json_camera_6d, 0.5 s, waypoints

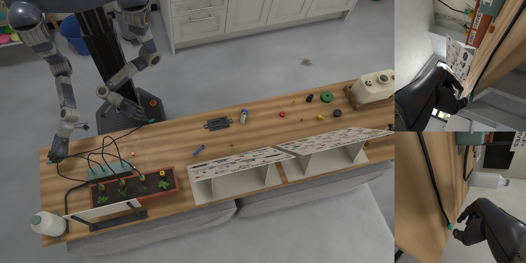R -682 126 1433, -74 49 46, 33 86 -39, 7, tips 15 32 124, 16 63 126, 7 44 74, -10 40 66, -21 39 60. L -265 -68 1534, 76 30 58, -42 -45 79, 7, tips 15 -31 124, 15 -62 126, 7 -44 74, -10 -40 66, -22 -39 60. Base. Camera 2206, 1 -42 -91
{"right": {"position": [-0.682, 0.126, 1.433], "rotation": [0.587, 0.133, 0.799, 0.330, 0.861, -0.386], "gripper": 0.007, "thumb": [0.015, 0.032, 0.124], "index": [0.016, 0.063, 0.126], "middle": [0.007, 0.044, 0.074], "ring": [-0.010, 0.040, 0.066], "little": [-0.021, 0.039, 0.060]}, "left": {"position": [-0.265, -0.068, 1.534], "rotation": [-0.492, 0.844, 0.213, -0.423, -0.446, 0.789], "gripper": 0.007, "thumb": [0.015, -0.031, 0.124], "index": [0.015, -0.062, 0.126], "middle": [0.007, -0.044, 0.074], "ring": [-0.010, -0.040, 0.066], "little": [-0.022, -0.039, 0.060]}, "base": [0.000, 0.000, 0.000]}

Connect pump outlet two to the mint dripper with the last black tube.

{"right": {"position": [-0.682, 0.137, 1.457], "rotation": [0.588, 0.133, 0.798, 0.330, 0.861, -0.387], "gripper": 0.007, "thumb": [0.015, 0.032, 0.124], "index": [0.015, 0.062, 0.125], "middle": [0.007, 0.044, 0.074], "ring": [-0.010, 0.040, 0.066], "little": [-0.021, 0.039, 0.060]}, "left": {"position": [-0.260, -0.048, 1.549], "rotation": [-0.498, 0.842, 0.207, -0.421, -0.443, 0.792], "gripper": 0.007, "thumb": [0.015, -0.031, 0.124], "index": [0.015, -0.063, 0.125], "middle": [0.007, -0.044, 0.074], "ring": [-0.010, -0.040, 0.066], "little": [-0.021, -0.039, 0.060]}, "base": [0.000, 0.000, 0.000]}
